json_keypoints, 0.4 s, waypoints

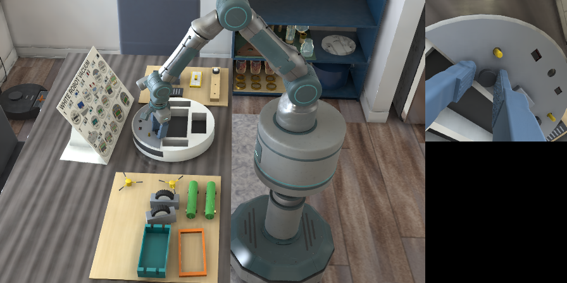R 561 20 842, 12 -17 -98, 55 -81 21, 30. Base. Camera 337 1475 2103, 0 -74 -67, -100 -2 2
{"arm": {"points": [546.2, 40.2, 959.3, 547.6, 40.1, 836.8, 574.8, 0.1, 847.1]}, "base": [0.0, 0.0, 0.000]}

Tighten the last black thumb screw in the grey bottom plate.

{"arm": {"points": [547.5, 39.2, 959.9, 547.4, 40.2, 837.3, 576.4, 0.2, 847.3]}, "base": [0.0, 0.1, 0.000]}
